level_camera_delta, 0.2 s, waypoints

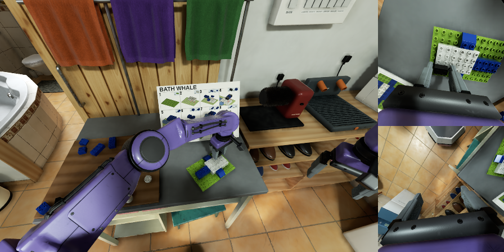R 397 402 190, 0 100 0, -82 0 57, 94. L 141 595 420, 0 100 0, -82 0 -57, 40. Base. Camera 639, 0 70 71, 100 0 0

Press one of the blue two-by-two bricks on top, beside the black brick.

R500500500 L499487500500500500505 B500500500
